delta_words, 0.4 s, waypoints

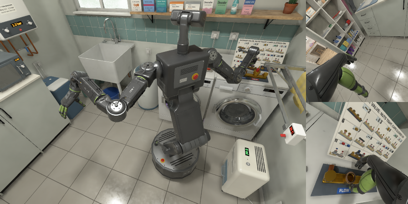R 838 746 1229, -1 100 0, 68 1 73, 57, tips 15 10 124, 24 82 126, 7 83 125, -10 41 65, -21 39 60. L -511 616 613, 1 100 1, 80 -1 60, 96, tips 15 12 123, 21 -106 124, 4 -106 125, -13 -107 122, -28 -104 102. Base. Camera 1700, -4 68 73, 100 5 0

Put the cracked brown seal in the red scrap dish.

R left 1 down 35 near 1 tipaway 0 open 1t500500500i500500500m500500500r500500500l500500500 L right 0 tipaway 0 B500500500
